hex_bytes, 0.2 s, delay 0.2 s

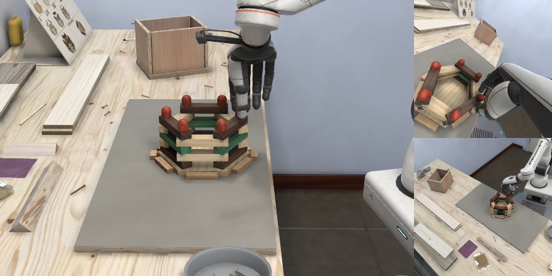R 71 593 1465, 0 100 0, -3 0 100, 31, tips 21 40 177, 30 93 178, 6 92 178, -18 93 173, -39 95 155. Base. Camera 736, 0 42 91, 100 1 0

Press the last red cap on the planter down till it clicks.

7FA7FD7E0800800800C3F800800800800800800800800800800800800800800800800800800
